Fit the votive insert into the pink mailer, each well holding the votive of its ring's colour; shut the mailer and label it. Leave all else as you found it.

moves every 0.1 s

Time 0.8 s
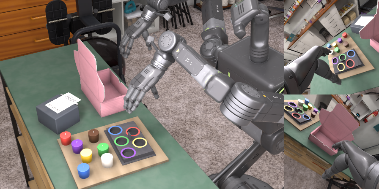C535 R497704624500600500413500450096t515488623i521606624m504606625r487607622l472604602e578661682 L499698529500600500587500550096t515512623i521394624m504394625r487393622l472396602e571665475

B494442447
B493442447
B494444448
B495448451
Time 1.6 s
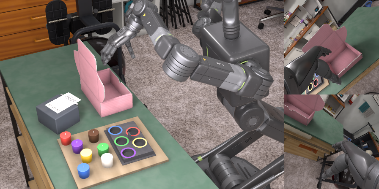C535 R501704690500600500404500473096t515488623i521606624m504606625r487607622l472604602e595661728 L479697598500600499596500526096t515512623i521394624m504394625r487393622l472396602e534665529

hold
hold
hold
hold
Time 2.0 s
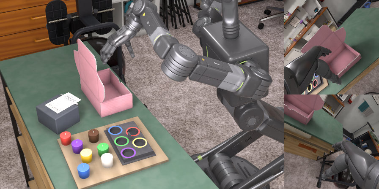C535 R501703690500600500404500474096t515488623i521606624m504606625r487607622l472604602e595660730 L479697597500600500597500526096t515512623i521394624m504394625r487393622l472396602e532665531

hold
hold
hold
hold
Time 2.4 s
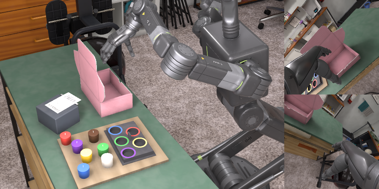C535 R501703691500600500404500474096t515488623i521606624m504606625r487607622l472604602e595661730 L478697599500600500597500526096t515512623i521394624m504394625r487393622l472396602e532665532

hold
hold
hold
hold
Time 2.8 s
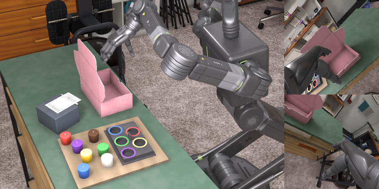C535 R501703691500600500404500474096t515488623i521606624m504606625r487607622l472604602e595661730 L478697598500600500597500526096t515512623i521394624m504394625r487393622l472396602e532665532

Lm500502500
Li498500500m500519499r500511501l500502501
Li496500500m500544485r500542494l502524507
Li495500500m502555462r502564467l506554496
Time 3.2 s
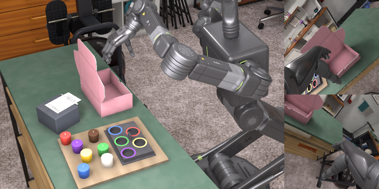C535 R501703691500600500404500474096t515488623i521606624m504606625r487607622l472604602e595661730 L478697598500600500597500526086t515512623i518395624m504427618r487422620l473410608e532665532

Lm502542456r503551448l507561468
Li498500500m502518469l504538454
Lr501504479l502512463
Lm500501494l500500483
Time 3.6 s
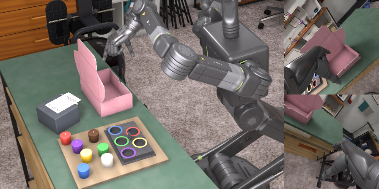C535 R501703691500600500404500474096t515488623i521606624m504606625r487607622l472604602e595661730 L479697598500600500597500526072t515512623i516395624m506456579r490461571l479461563e532665532

Lm500500495r500500495l501500494
Rm500498500
Ri498500500m500481499r500489501l500498501 Lr500500498
Ri496500500m500456485r500458494l502476507 Lr500499499
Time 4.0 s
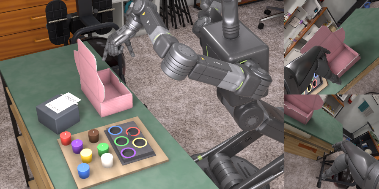C535 R501703691500600500404500474096t515488623i520606624m504594625r487600622l472602603e595661730 L478697598500600500597500526072t515512623i516394624m506456574r490461567l479461559e532665532

Ri495500500m502445462r502437467l506446496
Rm502458456r503449447l507439468
Ri498500500m502482469r502476456l505461455
Rr501496479l501489465
